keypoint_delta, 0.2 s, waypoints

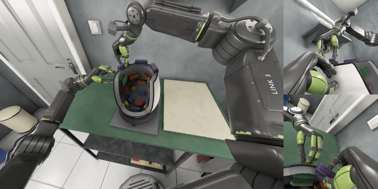R -94 209 453, 3 100 4, -79 0 61, 9, tips 16 30 124, 15 63 126, 7 44 66, -10 42 59, -22 41 54. L -149 269 419, 95 32 -4, -31 86 -40, 12, tips 15 -33 125, 24 -60 125, 6 -60 125, -10 -40 66, -21 -39 59. Base. Camera 501, 0 68 73, 100 0 0

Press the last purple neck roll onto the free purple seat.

R500504500494499505508499495t501513497i502488497m500501499r500501499l500501499 L500500500501497502498504498t500500500i500500500m500500500r500500500l500500500 B500500500
